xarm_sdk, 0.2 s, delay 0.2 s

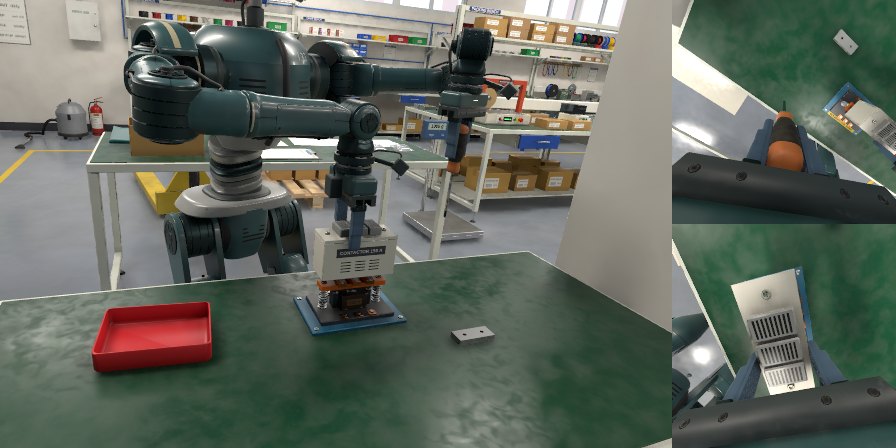R 409 -31 163, 0 0 -100, 94 -35 0, 60. L 417 256 299, 0 0 -100, 6 -100 0, 29. Base. Camera 960 -567 470, -69 63 -35, 65 75 8
right.set_servo_cartesian([408.9, -31.2, 162.9, 180.0, -0.1, 69.7])
right.set_gripper_position(462)
left.set_servo_cartesian([416.8, 256.1, 298.9, -179.8, 0.0, 3.5])
left.set_gripper_position(226)
base.move(0.0, 0.0, 0.0)

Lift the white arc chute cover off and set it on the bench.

right.set_servo_cartesian([437.8, -57.9, 184.8, 180.0, -0.2, 69.7])
right.set_gripper_position(400)
left.set_servo_cartesian([416.6, 255.9, 299.5, -179.8, 0.0, 3.5])
left.set_gripper_position(6)
base.move(-0.1, 0.0, 0.0)
